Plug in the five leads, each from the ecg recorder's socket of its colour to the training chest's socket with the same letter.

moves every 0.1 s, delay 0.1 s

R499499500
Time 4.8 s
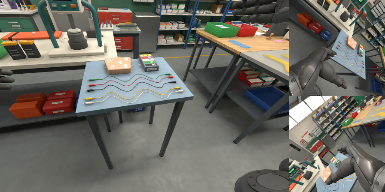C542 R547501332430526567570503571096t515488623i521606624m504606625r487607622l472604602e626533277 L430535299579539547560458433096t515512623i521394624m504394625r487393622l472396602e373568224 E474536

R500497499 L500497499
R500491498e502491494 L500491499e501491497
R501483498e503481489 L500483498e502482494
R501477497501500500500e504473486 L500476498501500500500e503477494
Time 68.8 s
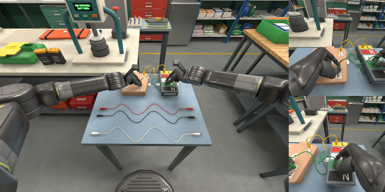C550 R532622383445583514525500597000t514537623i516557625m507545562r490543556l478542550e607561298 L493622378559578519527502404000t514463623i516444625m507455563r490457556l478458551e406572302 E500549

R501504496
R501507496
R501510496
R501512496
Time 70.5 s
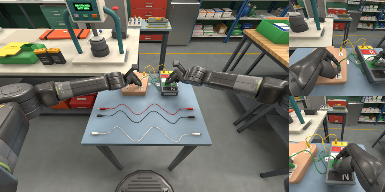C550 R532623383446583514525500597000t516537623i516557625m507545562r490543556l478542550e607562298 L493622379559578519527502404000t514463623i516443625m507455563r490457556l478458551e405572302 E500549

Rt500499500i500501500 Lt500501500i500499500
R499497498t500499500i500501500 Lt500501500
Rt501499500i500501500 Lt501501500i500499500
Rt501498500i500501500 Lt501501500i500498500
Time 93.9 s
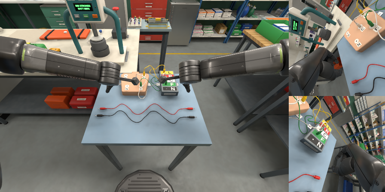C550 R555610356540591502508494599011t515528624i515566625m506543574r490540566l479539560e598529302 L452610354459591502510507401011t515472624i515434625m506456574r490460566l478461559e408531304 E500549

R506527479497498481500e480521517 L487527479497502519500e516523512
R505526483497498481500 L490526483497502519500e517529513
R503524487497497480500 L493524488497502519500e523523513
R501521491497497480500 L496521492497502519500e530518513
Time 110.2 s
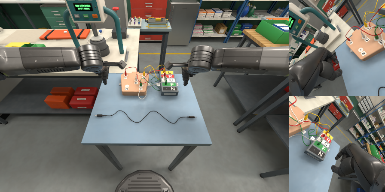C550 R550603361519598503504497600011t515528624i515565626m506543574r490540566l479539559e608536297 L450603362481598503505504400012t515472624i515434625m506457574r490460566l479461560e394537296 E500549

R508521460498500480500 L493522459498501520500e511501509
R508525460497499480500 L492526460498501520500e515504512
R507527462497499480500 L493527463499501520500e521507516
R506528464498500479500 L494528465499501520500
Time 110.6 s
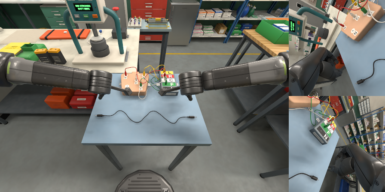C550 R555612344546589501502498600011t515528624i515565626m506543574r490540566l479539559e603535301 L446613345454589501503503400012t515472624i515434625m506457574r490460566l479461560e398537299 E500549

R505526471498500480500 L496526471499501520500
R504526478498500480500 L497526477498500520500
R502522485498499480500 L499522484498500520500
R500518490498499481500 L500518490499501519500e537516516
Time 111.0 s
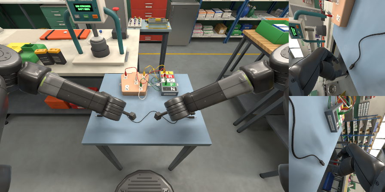C550 R558625333573568500501499600011t515528624i515565626m506543574r490540566l479539559e586544311 L443625333427569500501501400012t515472624i515434625m506457574r490460566l479461560e414546310 E500549

R499512495499500485500 L500513495499501515500e531513511
R499508497499500489500 L501507497499500511500
L501502499500500506500
R500501498500500498500 L500501499
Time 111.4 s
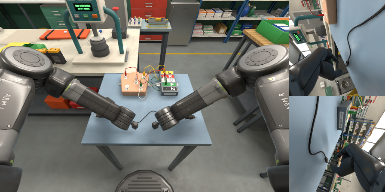C550 R558628331583555499501500600011t515528624i515565626m506543574r490540566l479539559e578549314 L443628332417556500500500400012t515472624i515434625m506457574r490460566l479461560e422550313 E500549

hold
hold
R500506501 L500506500
R501513502 L501513500
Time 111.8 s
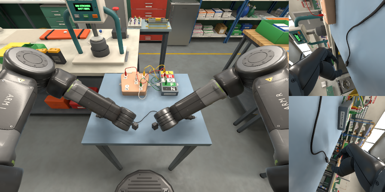C550 R559629332584555499501500600011t515528624i515565626m506543574r490540566l479539559e577550315 L443629332417555500500500400012t515472624i515434625m506457574r490460566l479461560e423551313 E500549

R501517501499500500500 L501517500
R500516500 L500516500
R500511499 L500512499500500500500
R500507499 L500507499
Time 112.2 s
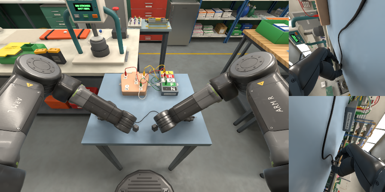C550 R559635332584555499501501600011t515528624i515565626m506543574r490540566l479539559e575554315 L443636332417555500500500400012t515472624i515434625m506457574r490460566l479461560e425555313 E500549

hold
hold
Rt500503500i500496500 Lt501497500i500502500
Rt500505500i501494500 Lt501495500i501505500
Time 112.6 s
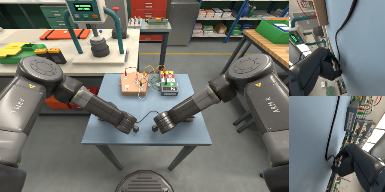C550 R559636332584555499501500600011t515528624i515565626m506543574r490540566l479539559e575555315 L443637332417555500500500400012t514472624i515434625m506457574r490460566l479461560e425557314 E500549

Ri501493500 Lt501495500
Rt500504500i501492499 Lt501495500i501505500
Rt500504500i501491499 Lt501495500i501506500
Rt500504500i501491499 Lt501495500i501507500
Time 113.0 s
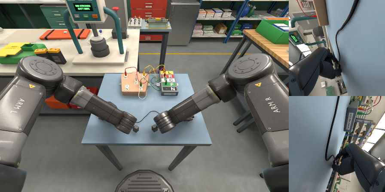C550 R559636333584555499501500600004t515533624i515561626m506543574r490540566l479539559e575555315 L443637333417555500500500400005t514467625i515437626m506457574r490460566l479461560e425557313 E500549

Rt500504500i501491499 Lt500495500i501508500
Rt500501499i501493498 Lt500495500i501509499
Rt501507498i502488496m500500498r500500499l500500499 Lt500497499i501507498
Rt502512496i503484494m500500497r500500497l500500497 Lt501492497i502512496m500500498r500500499l500499498
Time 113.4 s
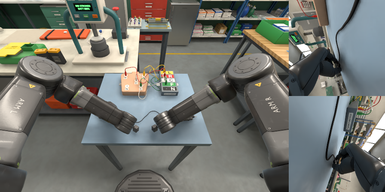C550 R559636333584555499501500600001t515535624i516558627m506543574r490540566l479539559e575555315 L443637333417555500500501400000t514463625i515440627m506457574r490460566l479461560e425557313 E500549

Rt502514495i503483493m500500497l501500497 Lt502487495i503517494m500500497r500500497l500500497
Rt502515495i503482493m500500497r500500497 Lt502485494i503518493m500500497l501500497
R500500498m500500497r500500497l501501498 L500500498t502485495i503519493m500500497r500500497l501500497
R500496498m500500497l500500498 L500496498m500500497r500500497
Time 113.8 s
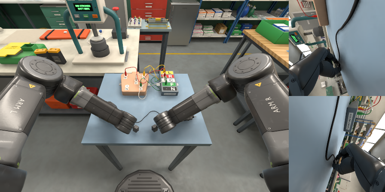C550 R559636333584555499501500600000t515536624i516557626m506543570r490540562l479539556e575555315 L443637333417555500500501400000t515462624i516441626m506456571r490460563l479461556e425557313 E500549

R500489498500500502500i503483494m500500497r500500497l500500498 L500489498499500498500m500500497l500500498
R500476500501501507500t501512496i502486495m500500497r500500497l500500498 L500476501500499493500t502487496i503515495m500500497r500500497l500500498e485477497
R499465503501502513500t501507498i502490497m500500497l500501498 L501465503501499487500t502491497i502510497m500500497l500500498
R497457506502502517500i502491497m500500497r499501498 L503456506501499483500t501492498i501509498m500500497r500499497l500499498
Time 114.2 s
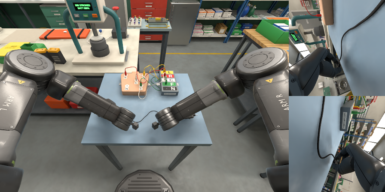C550 R558627333578563498502500600000t515535624i516557626m506544566r491540559l479540553e581546313 L444628333422563500501500400000t515463625i516442626m507456567r491460559l479461554e419548311 E500549

R496451509502502519500m500501498l500501499 L505451510501499482500i501509497m500500497
R493451513502502519500r500502499 L507451515501498481500m500499498l500499499e469468481
R491454517502502519500 L510453518501498481500t501491497r499498500l500499500e473472481
R489458522503502519500r500501500 L513457524501499481500e478480483
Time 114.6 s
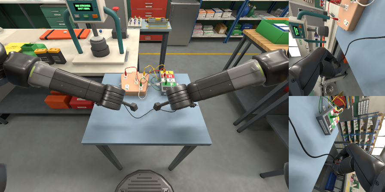C550 R555609339557582499505498600001t515535624i517557626m506545564r490542557l478541552e596533305 L448609340443582500503502400000t515464625i516442626m507455564r490459558l479459552e405535304 E500549

R489465523502502519500i501492498m500500501 L514465525501499481500m500500501e483489486
R487468525503502519500 L515468528502499481500e486493489
R487474525503501519500 L515474528502499481500e490499493
R487481526503501519500 L515482528501499481500e493502496
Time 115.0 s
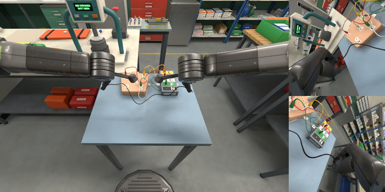C550 R549597348536593500508497600001t515535624i517557627m506545565r490542557l478541552e602529300 L454597350464593501505503400000t515464625i516442626m507455565r490458558l478459553e400531300 E500549

R487489525502502519500t501508498i501490497 L515489527501499481500t501490497
R487496525502502519500i501491497m500500499 L515495527502498480500t501489497i501511497m500500499r500500499l500500499
R487502525503502519500 L515502527502498480500t502488496i502512496m500500498
R487508525503502519500t501510497i501490496 L515509527501499481500t501486495i502514495r500499498
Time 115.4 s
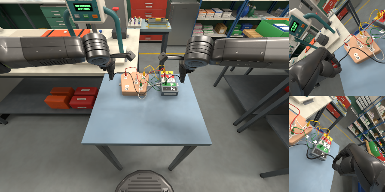C550 R541594360505600502512497599001t515535624i516557626m506545565r490542557l478541552e606534298 L462594364496600502508502400000t515463625i516442626m507455564r490458557l478459552e397536299 E500549

R488514523503502519500t501511496i501489496m500500499r500501499l500501499 L515514526501499481500t502485495i503516494l500499499
R490520520503502519500t502513496i502488496 L513520523502499481500t502484494i503517494
R491525518503502520500t501514495i502486495m500500499 L511525520502499481500e498525501
R493527514503502520500t502515495i503485494m500500499 L508528515502499481500t502484495m500499499e496525499
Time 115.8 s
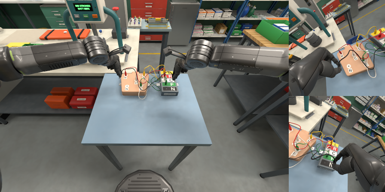C550 R535602370477597505515498599000t516535624i516557626m506545564r490543557l478542551e608543298 L469602374523597504510501401000t515463624i516442626m507455564r490457556l478458551e397546300 E500549

R496528510503502519500i503484494r500500499 L506528511502498480500
R498527506503502519500 L503526507502498480500
R500523503503502518500 L501522504501499482500
R501517500502501512500t501513496i501486495 L499517501501499488500t501487495i502514495
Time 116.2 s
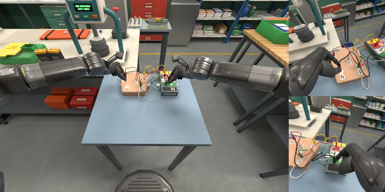C550 R533613374452587509518500598000t516535624i517556626m506545563r490543556l478542551e612555295 L472613379549587506513500401000t515463625i516442626m507454563r490457556l478458551e394557298 E500549

R501513499501500506500t501509498i500491497 L499513499501499493500t501491497i501510497
R500508499t501507498i501492498 L500508498t501492497i501509497m500501501
R500504499i501492498m500500501r500500501l500500501 L500505499r500501501l501501501
R500501499500501500500 Lm500501502
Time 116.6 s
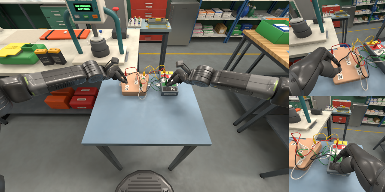C550 R533617374447584510518500598001t516535624i516557627m506545563r490543556l478542551e613558294 L472617379554584508514500401000t515464625i516442626m507455563r490457556l478458551e393561297 E500549

Li501508498
hold
hold
hold
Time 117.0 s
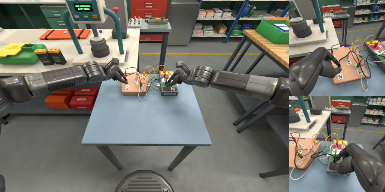C550 R533618374447584510519500598001t516535624i516557627m506545564r490543557l478542552e613559294 L472618379554584508514500401000t515463624i516441627m507456565r490458557l478459552e393562297 E500549

R500501499503500501500 L499501498502500499500
R499502499505500501500 L499503498503500498500
R500503498505500501500 L499504498503500498500
R500502498 L499503499
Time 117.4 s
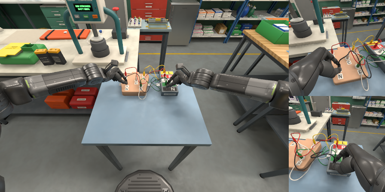C550 R533619374446583514519496598001t516535624i516557627m506545564r490543557l478542552e613561294 L471619379555583510513503401000t515463624i516441627m507456565r490458557l478459552e392563296 E500549

R500503499 L499503499
R499504499 L500504499
R499504499 L500504499
R500503499 L500503499
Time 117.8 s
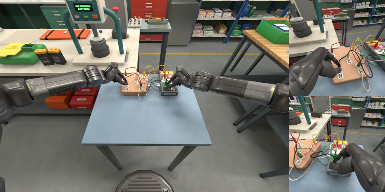C550 R533621374446583515519495598001t516535624i516557627m506545564r490543557l478542552e613563293 L471621379556582511514504401000t515463624i516441627m507456565r490458557l478459552e392565295 E500549

hold
hold
Rt500509497i502490496m500500501
Rt500510497i502488496m500500499l501500500
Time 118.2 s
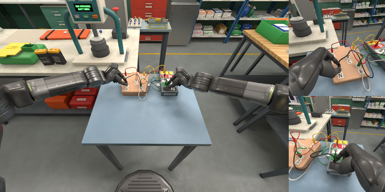C550 R533621374446583515519494598001t516535624i516557626m506545564r490543557l478542552e613563293 L471621379556582511514504401000t515463624i516441627m507456565r490458557l478459552e392565295 E500549

Rt500514495i503485494 Lt501490497i502512496r500500501l500500501
R499501499t501522492i504478491m500500499 L500501499t502484495i503517494
R499502499t502527488i505473487 L500502499t502478492i504523490r500499500l501500500
R500503499t502527488i505473487r499500499l500500499 L500503498t503475490i505525489m500500499r500499499l500500499
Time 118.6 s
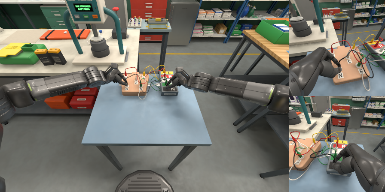C550 R533621374446583515519494598000t516536624i516556626m506545563r490543557l479542552e613564293 L471622379556582511514504401000t515463624i517442627m507456565r490458558l478459553e392566296 E500549

R500505499 L500504498t503474489i504528487r500499498
R500506498t502526489m500500499 L500505499t503472488i503528486m500499498l500499499
R500507498 L499506499t504472488
R500504499
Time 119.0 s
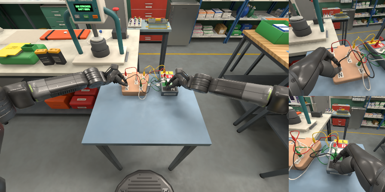C550 R533622374445582515519494598000t516537624i516556626m506545563r489543556l478542551e613564293 L471623379556582511514504401000t515463624i516443626m507455563r490457556l478458551e393566296 E500549

L500502498t504473488
R500501499 L501500499
R500499499 L501499499
hold
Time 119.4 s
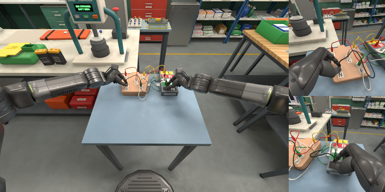C550 R533622374446583515519494598000t516536624i516556626m506545563r489543556l478542551e613564293 L471623379556582511514504401000t515463624i517443626m507455563r490457556l478458551e393566296 E500549

R500499499 L500498499
hold
L500499499t504476490i504524489
Rt501520492i504478491 Lt503484494i502516494
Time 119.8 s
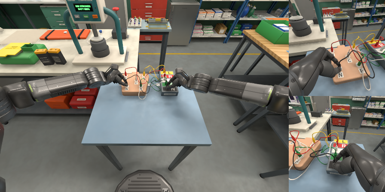C550 R533622374446583515519494598000t516536624i516556626m506545563r489543556l478542551e613564293 L471623379556582511514504401000t515463624i517443626m507455563r490457556l478458551e393566295 E500549

Rt500507498i501492498 Lt501495498i501505498
R499499499t500499500i500501500 L500499498t500501500i501500500
Rt500499500 Lt500501500i501499500
Rt500498500i500501500 Lt500502500i500499500
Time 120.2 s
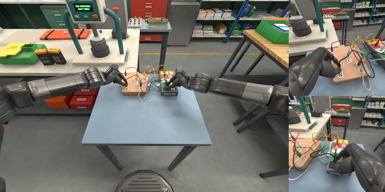C550 R533622374446583515519494598002t516535624i516558627m506545563r489543556l478542551e613564293 L471623378556582511514504401002t515464625i516441626m507455563r490457556l478458551e392566295 E500549

Rt500498500i500502500 Lt500502500i500499500
Rt500494500i499507499m500500502r500499501l500499501 Lt500505500i499495499m500500502r500501501l500501501
Rr500498504l500500503 Li499495499m500499504r500500503l500500503
Rt499497500i499504499m500499507r500499503l500499503 Li499497499m500501505r500501504l500501504
Rt499500500m500499504r500499507l501497504 Lm500502508r500501503l501503504
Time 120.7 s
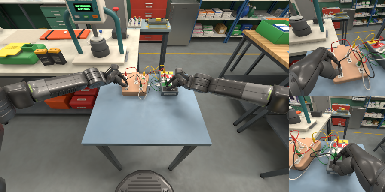C550 R533622374446583515519495598011t516529624i515564626m506545565r490541559l478541553e613564293 L471623378556582511514504401009t515469625i516436626m507454566r490457558l478458553e392566295 E500549

Ri500499500m500499507l501498505 L500498499m500502505r500502506l501502504
R499497500t500501500m500500505l500500503 L500496499m499501505
R498496500m500500505r500500502l500501503 L501494500r500502503l500500503
R499496500i500499500r500500502l501500502 Lr500500502e501496502
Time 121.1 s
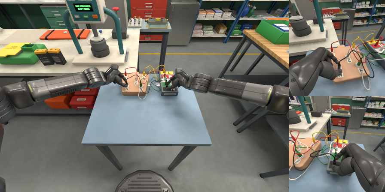C550 R532622374446583515519495598009t515530624i515564626m507543572r490541564l478539558e613564293 L471622378556582511514504401009t515470625i516436625m506457573r490459564l479461558e392566295 E500549

Rl501500501 L501497499m500500501r500500501
Rl501500501 Lr500500501
hold
Rt500502500i500497500 L500499499t500497500i500502500
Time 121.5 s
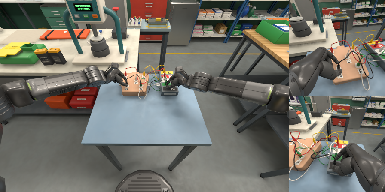C550 R532621374446583515519495598009t515530624i515564626m507543574r490540566l479539560e613564293 L472621378556582511514504401009t515470625i516436625m506457574r490460566l478461559e392565295 E500549

Rt500504500i501495500 Lt500494500i500504500
Rt500504500i501494500 Li500505500
Rt500504500i501494500 Lt500495500i500505500
R500498498t500504500i500494500 Lt500495500i500505500
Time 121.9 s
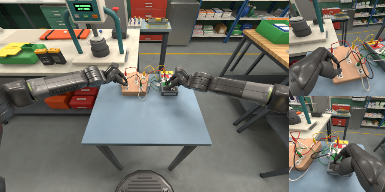C550 R532621374446583515519495598004t515533624i516559626m507543574r490541566l479539560e613564293 L472621378556582511514504401003t515466625i516439625m506457574r490460566l478461559e392565296 E500549

Rt501505499i501493498 L500499500t501494498i501506498
Rt502520493i504479491m500500498r500500497l500500498 Lt503479491i504520491m500500498r500500498l501500498
Rt504533484i507468481m500500497 Lt504467483i506532483m500500497r500500497
Rt505537480i506465478m500500497r500500497l501500497 Lt505463480i507534480m500500497l501500497
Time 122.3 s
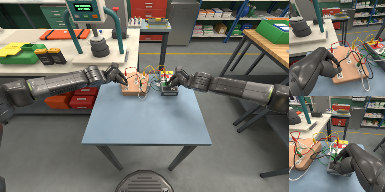C550 R532621374446583515519495598000t515535624i520555626m507543573r490541565l479539559e613564293 L472621379556582511514503401000t515463624i517442625m506457573r490460565l479461558e393565296 E500549

Rt505538480i503465478m500500497r500500497l501501497 Li506535480m500500497r500500497
R500499500t507537481m500500497 L500499499m500500497r500500497l501500498
R501501500t508537481i507465479m500500497r500500497l500500498 L500500500m500500497r500500497l500500498
R501503499t509537481m500500497r500500497l500500498 L499502500m500500497r500500497l500500498
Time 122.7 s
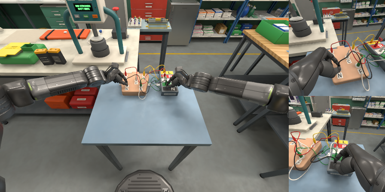C550 R532621374446583515519495598000t512536624i517555625m507544569r490541562l479540556e613564293 L472621379556582511514504401000t515462624i516442625m506457570r490460562l479461556e393565296 E500549

R502507498 L499506499
R502511498m500500497r500501497l500501498 L498510498m500500497r500499497l500499498
R502515498 L498513498
R502517498 L498515498m500500497l500499498
